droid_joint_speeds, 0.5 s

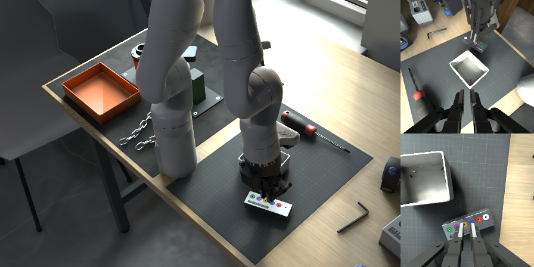R joints -43 24 -8 143 -14 12 101, 282 -453 57, 9 6 -99, 78 -62 3, 11. L joints 71 36 0 108 -30 1 31, 249 -245 115, 17 -54 -82, -96 -29 -1, 11. Camera 286 -1185 981, -13 69 -71, 99 11 -8

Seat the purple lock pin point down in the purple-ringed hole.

[-0.95, 0.09, -0.47, -0.02, -0.30, 0.17, 0.56, 0.87, 0.18, 0.05, 0.26, -0.19, 0.07, 0.33, -0.01, 0.87]
